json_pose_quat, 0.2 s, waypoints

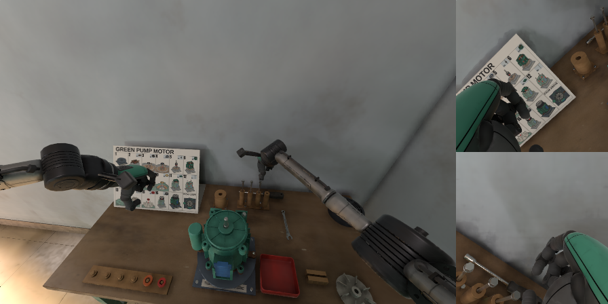R 649 -69 200, 0 0 -100, 100 0 0, 10, tips 17 29 106, 18 65 108, 6 43 74, -10 40 66, -21 39 60. L 388 281 316, 1 -1 -100, -99 15 -1, 21, tips 17 -22 106, 17 -72 107, 7 -43 74, -10 -40 66, -21 -39 60. Base. Camera 98 10 691, 82 9 -57, 11 -99 0
{"right": {"position": [0.649, -0.069, 0.200], "rotation": [0.002, -0.708, -0.706, 0.002], "gripper": 0.010, "thumb": [0.017, 0.029, 0.106], "index": [0.018, 0.065, 0.108], "middle": [0.006, 0.043, 0.074], "ring": [-0.010, 0.040, 0.066], "little": [-0.021, 0.039, 0.060]}, "left": {"position": [0.388, 0.281, 0.316], "rotation": [0.000, -0.652, 0.758, -0.004], "gripper": 0.021, "thumb": [0.017, -0.022, 0.106], "index": [0.017, -0.072, 0.107], "middle": [0.007, -0.043, 0.074], "ring": [-0.010, -0.040, 0.066], "little": [-0.021, -0.039, 0.060]}, "base": [0.000, 0.000, 0.000]}

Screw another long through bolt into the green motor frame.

{"right": {"position": [0.647, -0.073, 0.186], "thumb": [0.017, 0.030, 0.106], "index": [0.018, 0.064, 0.108], "middle": [0.006, 0.044, 0.074], "ring": [-0.010, 0.040, 0.065]}, "left": {"middle": [0.007, -0.044, 0.073], "ring": [-0.010, -0.040, 0.065], "little": [-0.021, -0.040, 0.059]}}
